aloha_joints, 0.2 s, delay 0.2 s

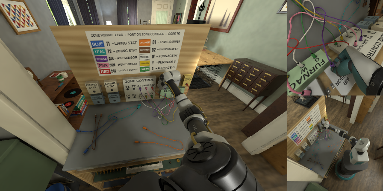R joints 33 49 68 46 -71 -101, 531 -652 1047, 40 -68 -62, 46 73 -50, 3, tips 13 31 125, 17 53 126, 6 45 62, -10 43 55, -22 42 50. Torso joints 440. Base. Head -38 39. Camera 60 -59 1554, 61 -47 -63, -61 -79 0
[0.582, 0.849, 1.195, 0.800, -1.238, -1.755, 0.03, 0.013, 0.031, 0.125, 0.017, 0.053, 0.126, 0.006, 0.045, 0.062, -0.010, 0.043, 0.055, -0.022, 0.042, 0.050, 0.440, 0.000, 0.000, 0.000, -0.657, 0.682]

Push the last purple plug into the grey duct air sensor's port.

[0.663, 0.815, 1.101, 0.769, -1.243, -1.822, 0.00, 0.018, 0.059, 0.115, 0.021, 0.027, 0.114, 0.006, 0.045, 0.062, -0.010, 0.044, 0.055, -0.021, 0.042, 0.050, 0.440, 0.000, 0.000, 0.000, -0.658, 0.682]
